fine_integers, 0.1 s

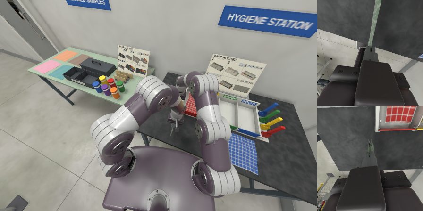R 542 -55 181, -1 0 -100, -8 -100 0, 2. L 342 -42 182, 0 1 -100, -8 -100 -1, 2. Base. Camera 15 11 865, 57 9 -82, 16 -99 0
54206,-5534,18141,31365,-1217,-152,241,34209,-4230,18231,-31318,1272,34,236,0,0,0

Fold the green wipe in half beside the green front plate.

54182,-5334,18185,31346,-1200,-116,0,34121,-4029,18257,-31317,1254,56,0,360,-666,-28
